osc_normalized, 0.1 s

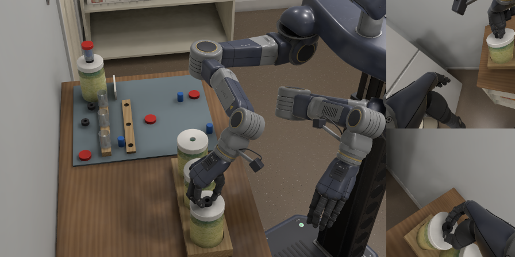R 567 35 1043, 0 0 -100, 99 -12 0, 20, tips 16 28 124, 24 64 126, 6 63 124, -10 41 58, -22 40 53. L 355 238 1083, 0 0 -100, -94 -34 0, 96, tips 15 12 123, 21 -106 124, 4 -106 125, -13 -107 122, -28 -104 102. Base. Camera 1106 816 2158, -40 -62 -67, -84 54 0

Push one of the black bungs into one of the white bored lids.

[0.000, 0.000, 0.000, 0.000, 0.000, 0.000, 0.88, -0.001, -0.012, 0.000, 0.000, 0.012, 0.000, 0.000, 0.006, 0.000, 0.000, 0.000, 0.000, 0.000, 0.000, 0.000, 0.000, 0.000, 0.000, 0.000, 0.000, 0.000, -1.00, 0.000, 0.000, 0.000, 0.000, 0.000, 0.000, 0.000, 0.000, 0.000, 0.000, 0.000, 0.000, 0.000, 0.000, 0.000, 0.000, 0.000, 0.000]
